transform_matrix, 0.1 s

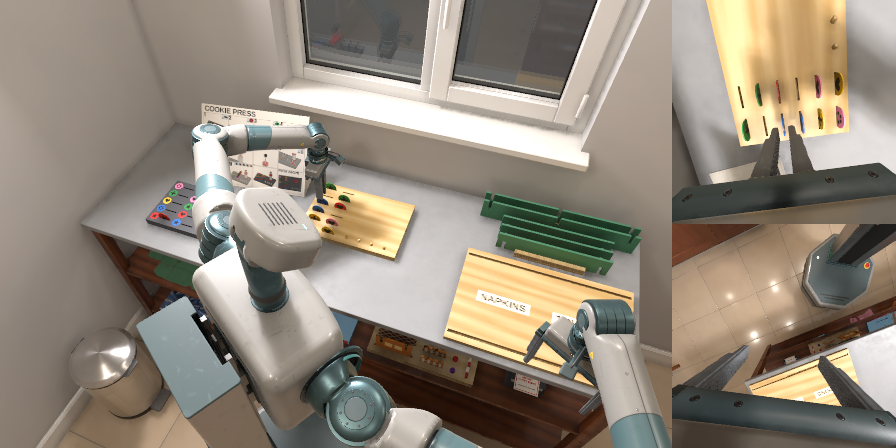R 470 -393 333, 0 0 -100, 0 100 0, 128. L 537 564 78, -1 0 -100, -85 -52 1, 17. Base. Camera -101 -451 1330, 36 53 -77, 80 -60 -4
right matrix: -1.000 0.000 -0.002 0.470 0.000 1.000 0.000 -0.393 0.002 0.000 -1.000 0.333; gripper: 0.128
left matrix: 0.520 -0.854 -0.010 0.537 -0.854 -0.520 -0.002 0.564 -0.003 0.010 -1.000 0.078; gripper: 0.017
base: 0.000 0.000 0.000

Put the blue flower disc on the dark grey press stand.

right matrix: -1.000 0.000 -0.002 0.469 0.000 1.000 0.000 -0.393 0.002 0.000 -1.000 0.333
left matrix: 0.520 -0.854 -0.004 0.537 -0.854 -0.520 0.000 0.563 -0.002 0.003 -1.000 0.076
